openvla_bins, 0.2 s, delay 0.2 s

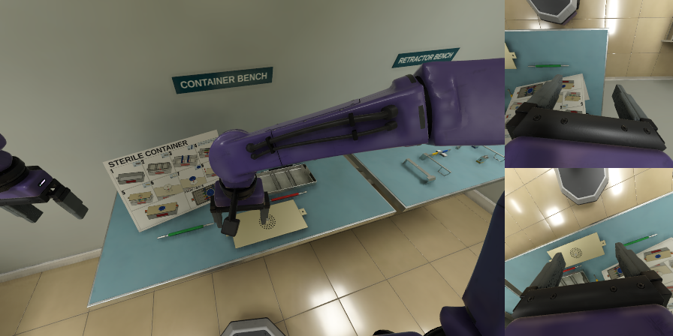R -26 123 453, 0 70 72, -100 6 -6, 94. L -458 107 439, 0 70 72, -100 6 -6, 94. Base. Camera 1537, 0 -70 -72

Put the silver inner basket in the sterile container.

128 128 128 128 128 128 255 128 128 128 128 128 128 255 176 128 130
